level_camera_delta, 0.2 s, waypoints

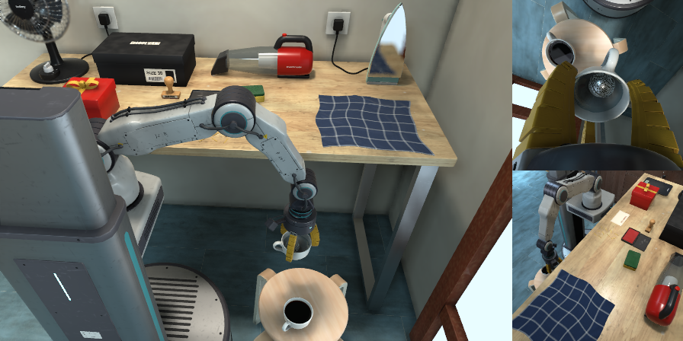R 117 876 694, -1 100 0, -58 -1 82, 82. Camera 1521, 0 65 76, 100 0 0

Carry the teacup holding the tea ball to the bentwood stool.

R502551497500510499487
